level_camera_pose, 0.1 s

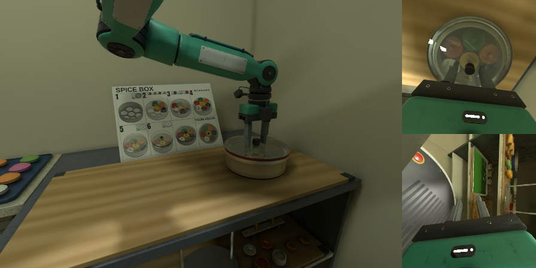R 176 608 68, -69 55 47, -36 -83 43, 34. L 174 209 571, 0 100 0, 93 0 37, 50. Base. Camera 1127, 0 31 95, 100 2 0
R544652267431555547464417543034 L544552393500600500593500537050 B500500500

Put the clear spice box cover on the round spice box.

hold
